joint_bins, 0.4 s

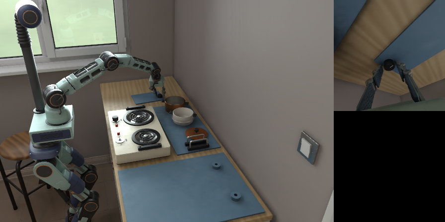R joints -18 63 10 55 15 43 -52, 702 364 37, 21 42 -88, -89 45 0, 47. Torso joints 353. Base. Camera 268 -1572 1009, 21 84 -49, 97 -25 0

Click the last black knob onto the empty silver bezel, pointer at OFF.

128 128 128 129 128 127 128 42 128 128 128 128
